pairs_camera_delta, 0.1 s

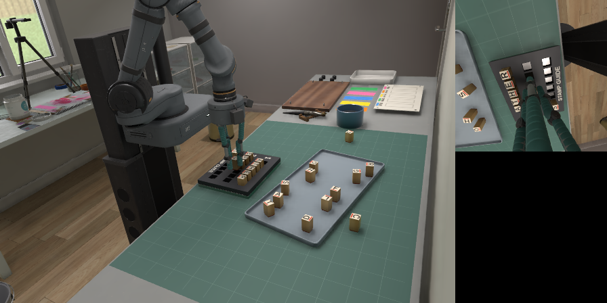R 17 32 1026, 12 89 43, -99 9 9, 24. Base. Camera 546, -11 -89 -44

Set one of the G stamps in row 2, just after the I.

position x=+1 y=+3 z=+1 rotation rx=+0.2 ry=-0.7 rz=+0.1 grip=-10 | base forward=+0 left=+0 turn_left=+0.0
